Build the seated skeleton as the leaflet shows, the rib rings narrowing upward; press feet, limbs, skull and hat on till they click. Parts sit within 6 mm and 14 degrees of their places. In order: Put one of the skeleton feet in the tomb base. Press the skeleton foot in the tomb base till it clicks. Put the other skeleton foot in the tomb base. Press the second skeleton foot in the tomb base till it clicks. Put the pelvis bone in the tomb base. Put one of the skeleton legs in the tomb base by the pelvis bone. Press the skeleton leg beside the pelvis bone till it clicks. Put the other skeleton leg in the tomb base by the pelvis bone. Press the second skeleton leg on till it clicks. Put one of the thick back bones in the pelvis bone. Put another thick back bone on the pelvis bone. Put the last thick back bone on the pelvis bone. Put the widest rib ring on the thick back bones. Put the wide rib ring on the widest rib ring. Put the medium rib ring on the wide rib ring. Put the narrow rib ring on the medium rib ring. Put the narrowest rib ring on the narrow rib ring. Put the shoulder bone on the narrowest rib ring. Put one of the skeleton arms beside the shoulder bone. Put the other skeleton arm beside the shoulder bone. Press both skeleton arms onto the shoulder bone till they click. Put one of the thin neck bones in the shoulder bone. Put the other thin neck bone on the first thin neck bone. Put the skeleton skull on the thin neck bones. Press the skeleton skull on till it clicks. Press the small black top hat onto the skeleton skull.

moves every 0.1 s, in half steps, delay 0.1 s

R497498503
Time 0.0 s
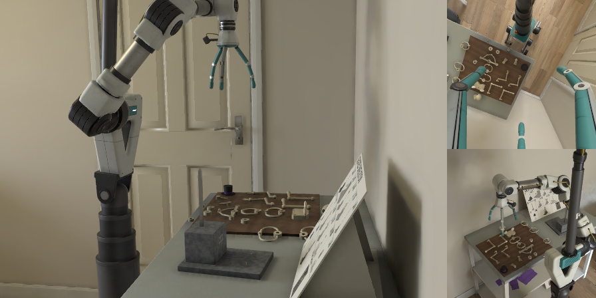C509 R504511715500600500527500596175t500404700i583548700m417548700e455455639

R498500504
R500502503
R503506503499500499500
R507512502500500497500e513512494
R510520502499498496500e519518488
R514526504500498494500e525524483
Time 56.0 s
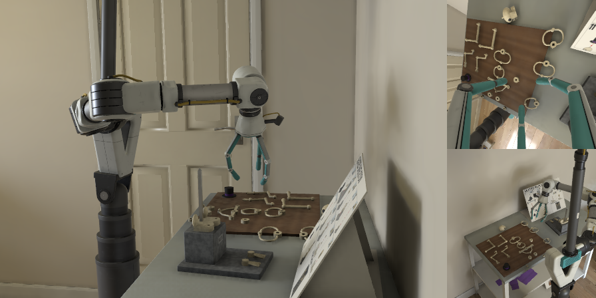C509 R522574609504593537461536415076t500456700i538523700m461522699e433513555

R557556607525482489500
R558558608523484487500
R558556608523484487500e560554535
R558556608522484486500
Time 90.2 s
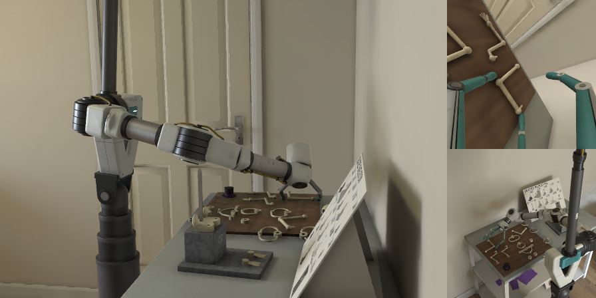C509 R568607694514558581591460513126t500430699i560535700m441536700e477548598

Rm498499499
Rt500503500i498499500m502498500
Rt500509500i493496500m505496500
Rt500511500i491495500
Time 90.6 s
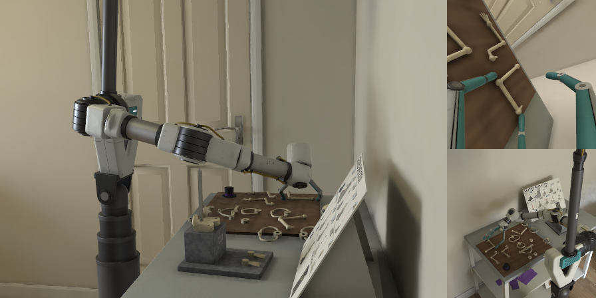C509 R568607694514558581591460513123t500432699i559534700m441535699e478548598

Rt500505500i496498500m505496500
Rt500501500m502498501
Rt500505500i495497500m508495501
Rt500507500i493496500m509494501
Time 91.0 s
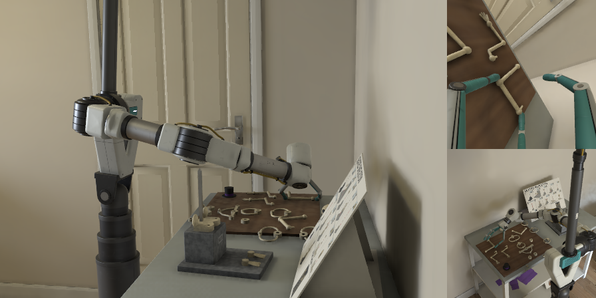C509 R568607694514558581591460513112t500438699i552530700m445533700e477548598

hold
Rt500507500i496498500m507492500
hold
Rm506491500
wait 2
R499496501
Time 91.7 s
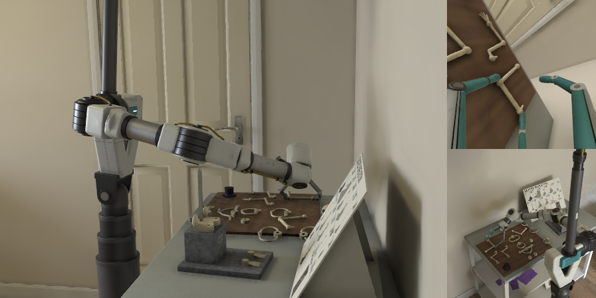C509 R568607694514557581591460513105t500439699i545526700m446534700e477548598

R499494501
R499492501
R497492503
R498488504
R499482501499500499500
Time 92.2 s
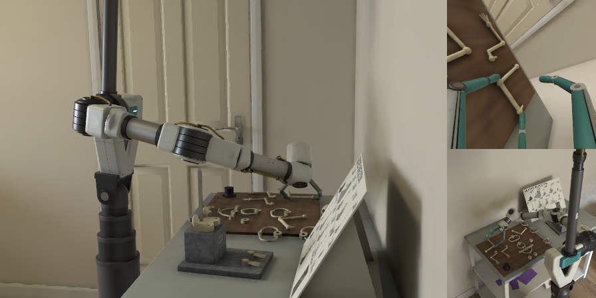C509 R568606694514557581591460513105t500439699i545526700m446534700e477547598

R499462499498496494500
R495446488495490486500m506490500
R493436458490480474500
R488440426487470464500
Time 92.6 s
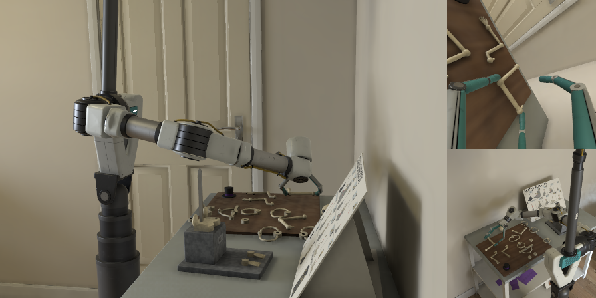C509 R568601693514558580589457516105t500439699i545526700m446533700e477544596

R484450394486462457500
R481460378485456452500
R481468373483454448500
R480470371482450446500
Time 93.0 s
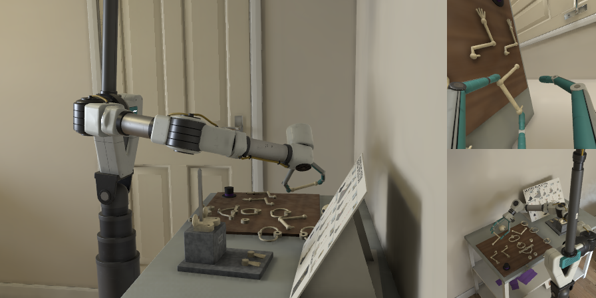C509 R566592677513561578571439536106t500439699i545526700m445533699e473539588

R480470371482448446500
R480470371482446446500
R480470374484444445500
R480472374482444444500
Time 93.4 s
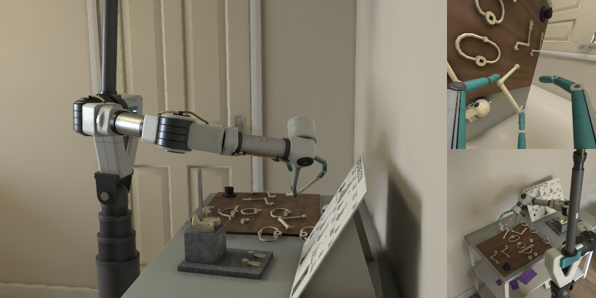C509 R563588654510565575534427559105t500439699i545526700m445533699e467536580

R477472377482442444500e481482479
R469474378484440445500e479480479
R464474380485440447500
R456478384483438448500
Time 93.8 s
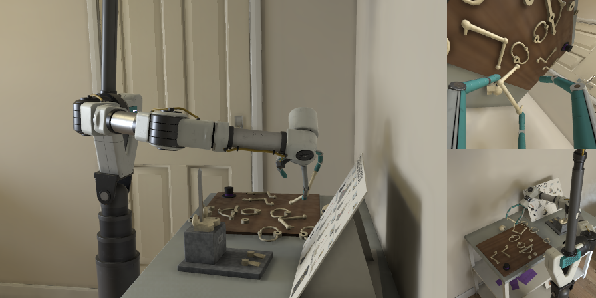C509 R559584631508570571486430570105t500439699i545526700m445533699e463533575

R450482386483438448500
R443484390485438449500
R436486391486436448500
R430490394488436450500
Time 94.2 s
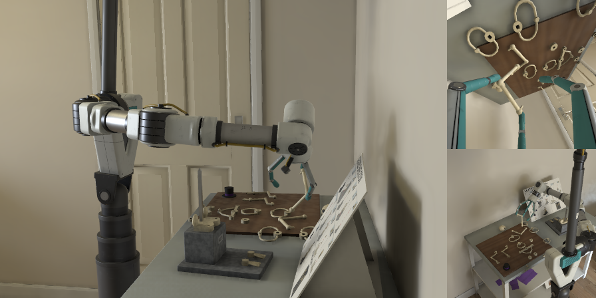C509 R551581610505574567442447562105t500439699i545526700m445533699e457531569

R423492397486434451500
R417494400487434452500
R413494401489434454500
R410496401490434455500
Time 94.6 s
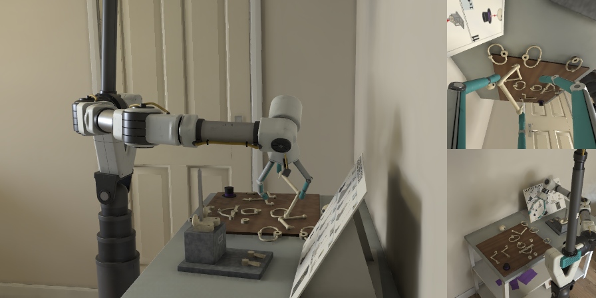C509 R538580591503578563410474536105t500439699i545526700m445533699e447530561

R411496402490436458500
R411496402490436458500
R411496402490438461500
R411498402491440463500e448492477
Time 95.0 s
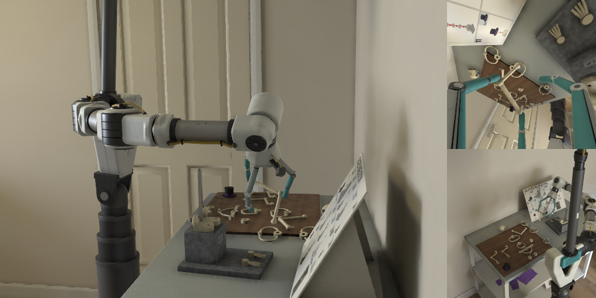C509 R523580573500581559400501499105t500439699i545526700m445533699e436529555

R416506408492444467500e454494482
R426518419493448471500
R450532446496460480500
R472540471497474487500
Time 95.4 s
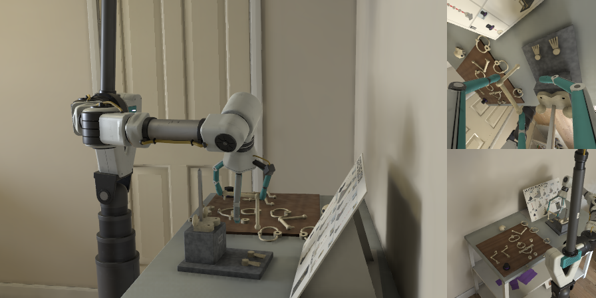C509 R508582556498584554408521466105t500439699i545526700m445533699e426528551

R489530494498486494500
R496516501497494497500
hold
hold
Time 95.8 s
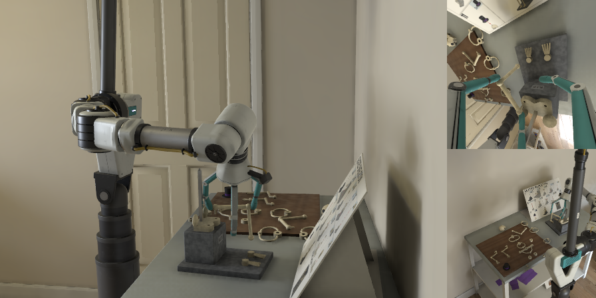C509 R505588552497585553414525455105t500439699i545526700m445533699e424530550

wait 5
R498494504
hold
hold
hold
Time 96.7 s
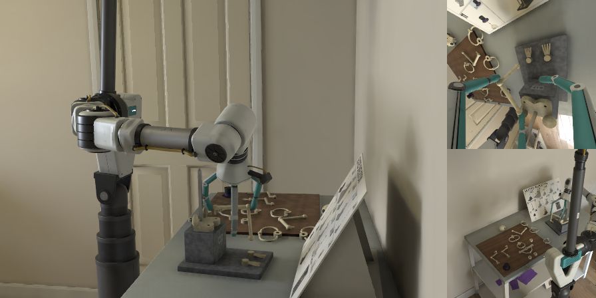C509 R505588552497585553415525455105t500439699i545526700m445533699e424530550

R500502503504500499500
R500508503507500496500
R499512501
R499510501504500499500
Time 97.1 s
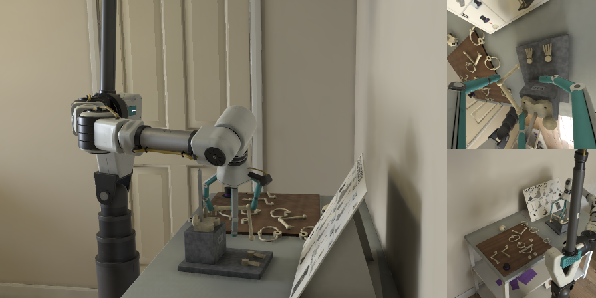C509 R505589552498583555415527455105t500439699i545526700m445533699e424531550

R499508501
R501506504
R500504506
R497500505
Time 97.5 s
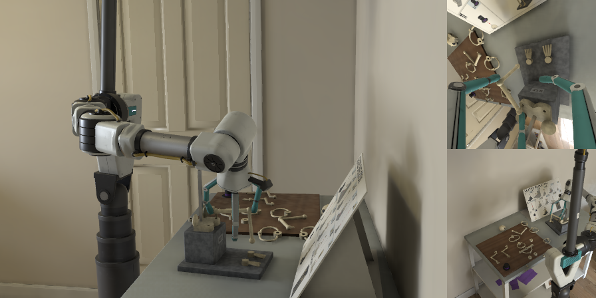C509 R505590552498583556415528456105t500439699i545526700m445533699e425532550

R496500504
R496500501
R496504501
R499508501m507492500
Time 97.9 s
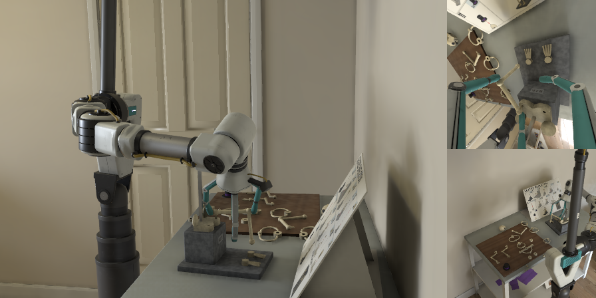C509 R505591552498583556415528456105t500439699i545526700m445533699e425532550

R498506504
hold
hold
hold
hold
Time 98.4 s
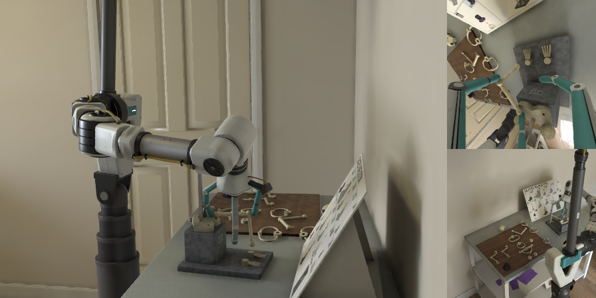C509 R505592552498583556415528456105t500439699i545526700m445533699e425533550

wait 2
Rt500503500m504496500
Rt500501500m500500501
Rt500499500i501501500m499500500
Rt500498500i502501500m498500500
Rt500497500i503502500m498500500
Rt500497500i503502500m497501500
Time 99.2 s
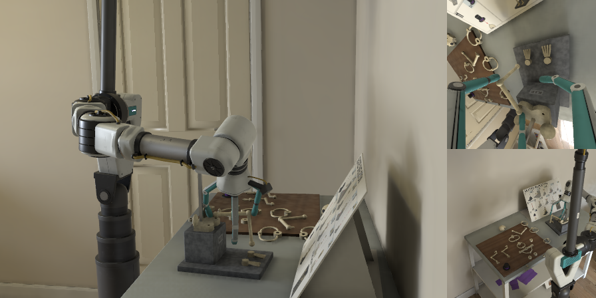C509 R505592552498583556415528456108t500437699i546527700m444534700e425533550

Rt500496500i509505500m494502500
Rt500498501i510505500
Rt500499500m494502499
hold
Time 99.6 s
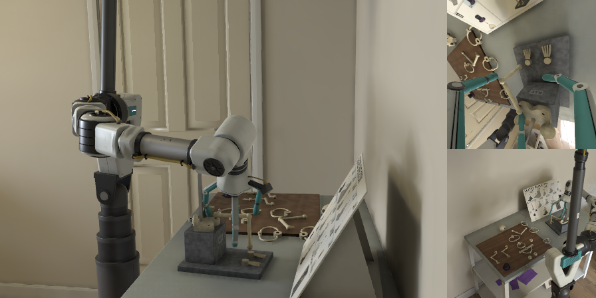C509 R505592552498583556415528456120t500433699i554532700m440535700e425532550

R497496503m496503499
hold
R497492500
R497488497
R498480494m497504499
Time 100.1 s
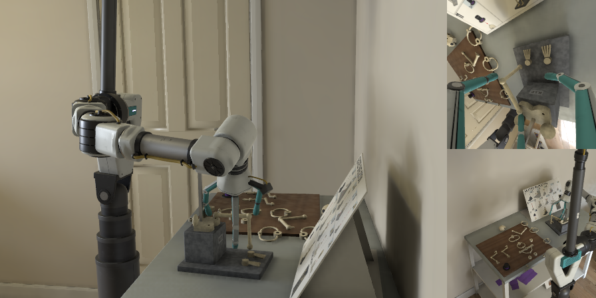C509 R505592552498583556415528456123t500433699i557533700m438534700e425532550

R497472487
R498466483
R498464483
R499470487
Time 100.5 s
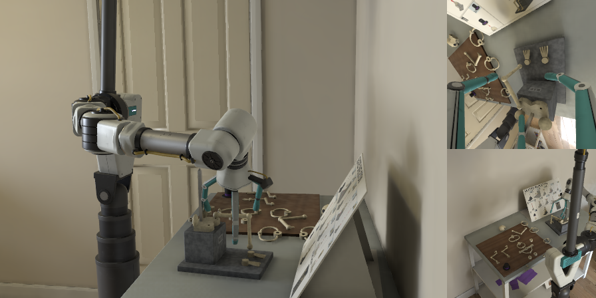C509 R505588549498583556415528456125t500433699i557533700m437537699e426531551

Rm502499500
R499490499m504497501
Rm506496501
hold
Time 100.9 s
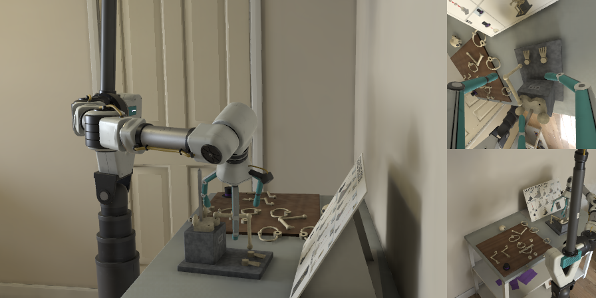C509 R505585547498583556415528456123t500433699i557533700m438536699e428530551

Rm503498500
R499496508497500500500t500506501i496498500m503498500
R503490519493498498500m504498500
R505486527490496498500t500505500i496498500m504497500
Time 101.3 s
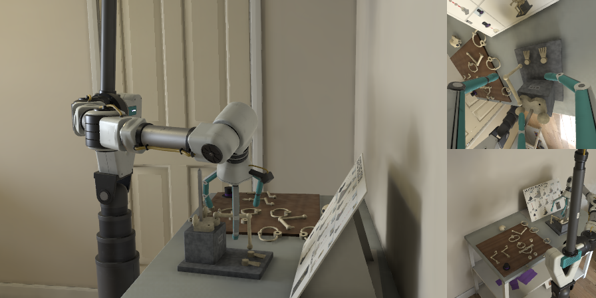C509 R506585548498584555415527455114t500438700i555531700m444533700e428529551

R508482533487496498500t500504500i496498500m504497500
R509482537486496496500t500504500i496498500m504497500
R509478540482496495500t500505500i496498500m504498500
R509476543480494496500t500504500i496498500m504498500
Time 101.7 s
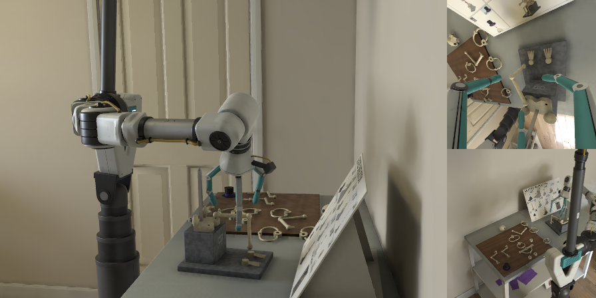C509 R508583553498588548417525450103t500443700i550529700m449530700e425527550

R506474546478492496500t500504500i496498500m504498500
R502474544479492497500t500505500i496498500m504498500
R493474541479492494500i496497500m504498500
R485476537479494494500t500505500i496497500m504498500
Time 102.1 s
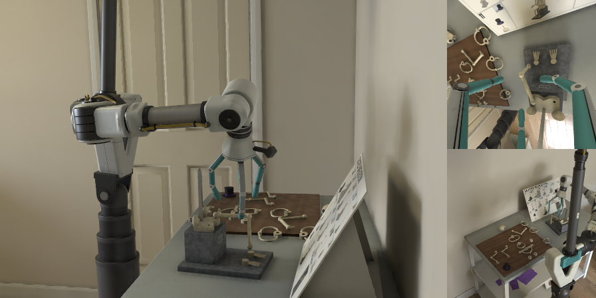C509 R508579558498593537419520444094t500448700i546527700m453527700e423524550

R478478530479492497500t500505500i496497500m504497500
R472480522479492497500t500505500i496498500m504497500
R465484512479492497500t500505500i496498500m504497500e466486492
R460490506479492497500t500505500i496498500m504498500e458486492
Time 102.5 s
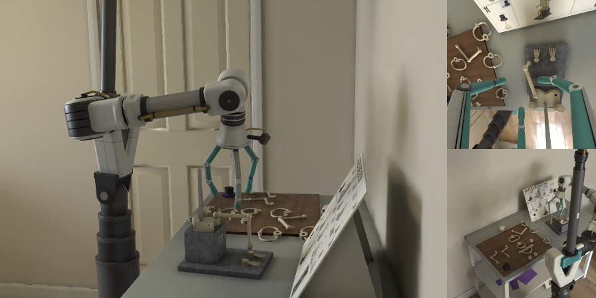C509 R505576562499597525423515439082t500454700i541524700m457524700e418522548

R457494500479494497500t500505500i496498500m504498500e458490492
R459500496480492499500t500505500i496498500m504498500
R461504495480492499500t500505500i496497500m504498500
R465510494482494500500t500505500i496497500m504498500
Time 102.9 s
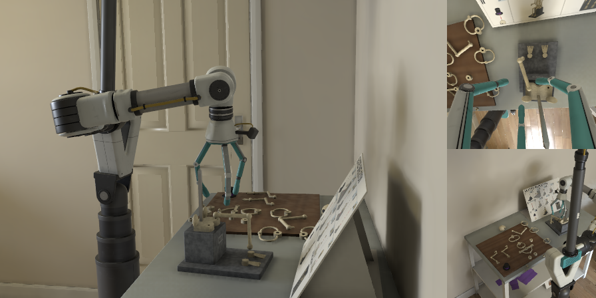C509 R498576561500599512425508434071t500461700i537521700m462522700e411520547

R473514497484494500500t500506500i495497500m504498500
R483518499487496501500t500506500i495498500m504497500
R491520502489496499500t500506500i495498500m505497500
R494518502t500506500i495497500m505497500
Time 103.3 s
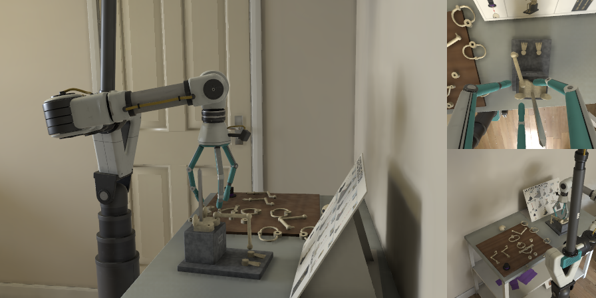C509 R494579559500600503428502431058t500468700i531518700m467519700e407520546

Rt500506500i495497500m505498500
R497504503t500506500i495497500m505497500
R500500503t500506500i495497500m505497500
Rt500506500i495497500m505497500
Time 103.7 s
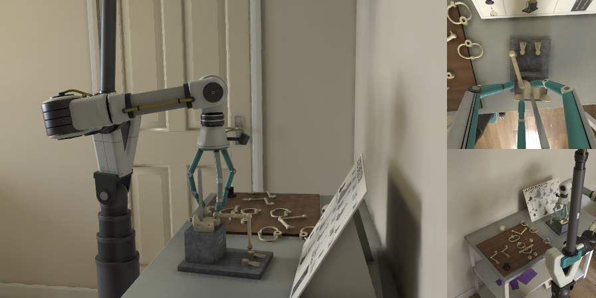C509 R494581559500600501428501430043t500476700i525515700m473516700e406521546

Rt500506500i495497500m501500500
Rt500506500i495497500
Rt500506500i495497500m498501500
Rt500506500i495497500
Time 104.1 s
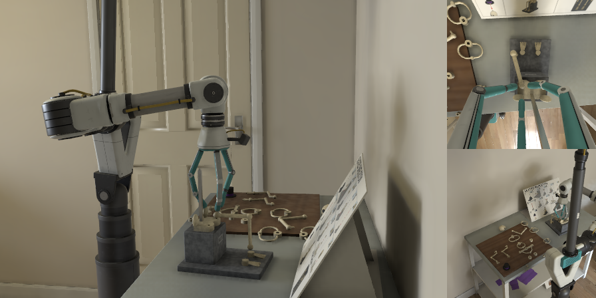C509 R494582559500600501428501430032t500484700i519511700m475515700e406521546

Rt500506500i495497500
Rt500506500i495497500
Rt500506500i495497500
Rt500506500i495497500
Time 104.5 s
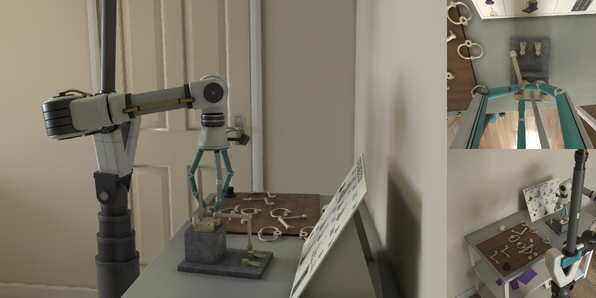C509 R494582559500600501428501430022t500492700i513507700m474515700e406521546

Rt500505500i495497500
Ri495497500
Ri495497500
Ri495497500
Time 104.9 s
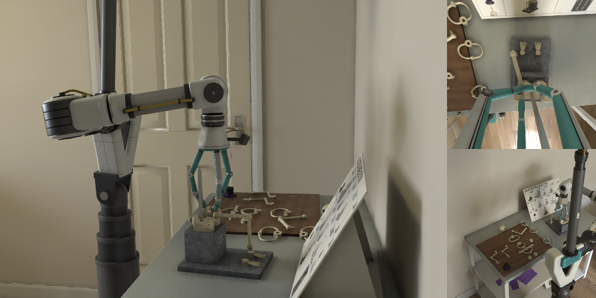C509 R494582559500600501428501430015t500497700i507504700m474515700e406521546

Rt500504498i495497498m505497499
Rt500506498i494496497m507496499
R497500503t500501500i496497499m504497500
R498510504m503498500
R498518504m503498501
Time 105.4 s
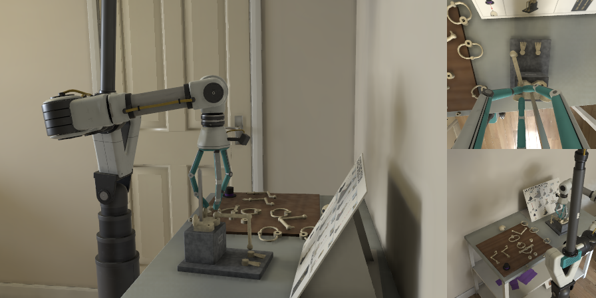C509 R494582559500600501428501430009t500498700i506505700m480512699e406521546

R497520503499500501500t500501499m504498500
R496514501499506501500m504498500
R497508503499522501500m503498500
R497506503500538500500m503498500
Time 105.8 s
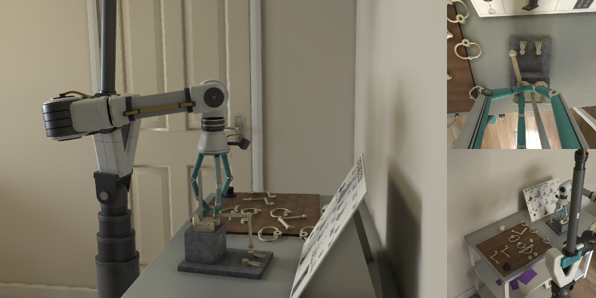C509 R494584559500600500428500431006t500496700i506504701m484509699e406522546

R499506501500546500500t500501500m503498501
R499504501501544501500i496498499m503498501
R496504501501530501500m504498500
Rm505497500
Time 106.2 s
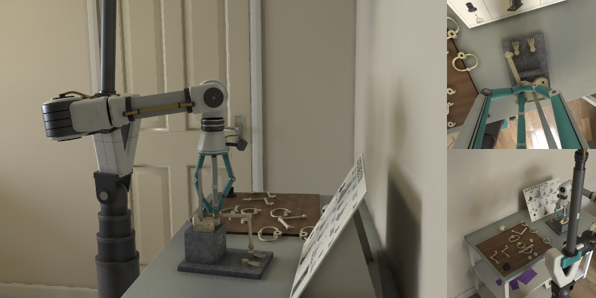C509 R494584559500600500414500450004t500495700i506503701m488507700e406522546

R496504501m505497500
Rm505497500
Rm505497499
Rt500506498i491495496m507496497
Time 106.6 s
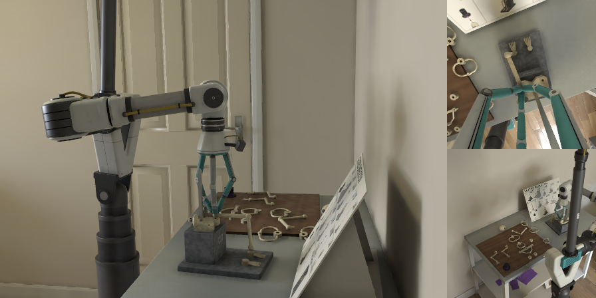C509 R494584559500600501411500455000t500495700i506503701m493504700e406522546

Rt500509496i488493494m509495495
hold
R497504503i488493495
Rm508495497
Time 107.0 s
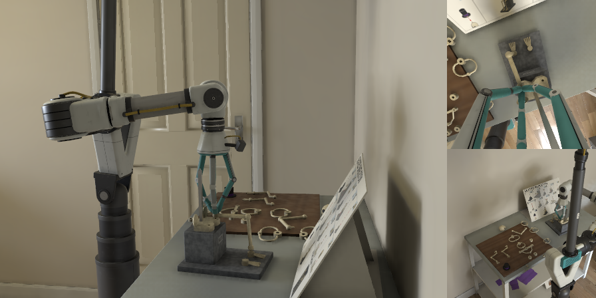C509 R494585559500600501411500455000t500496699i506504700m495503699e406522546

hold
R497504503499504501500
R497504503499512501500
R497504503499516501500
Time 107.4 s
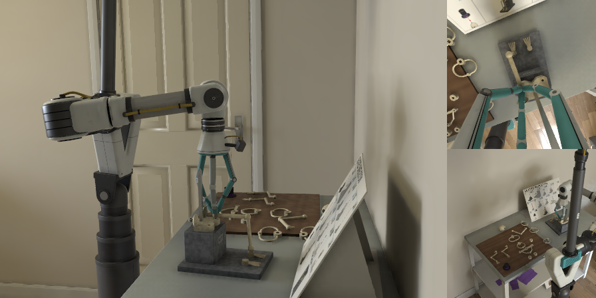C509 R494585559500600500410500456000t500496699i506504700m495503699e406522546

hold
R497504503500506500500
hold
hold
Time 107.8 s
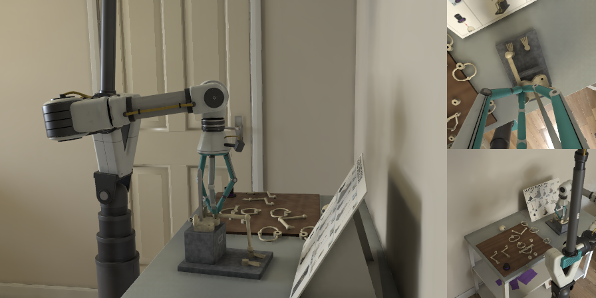C509 R494585559500600500407500462000t500496699i506504700m495504699e406522546

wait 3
R497506503
R496510501
R496518501500500503500
R494528500501500504500
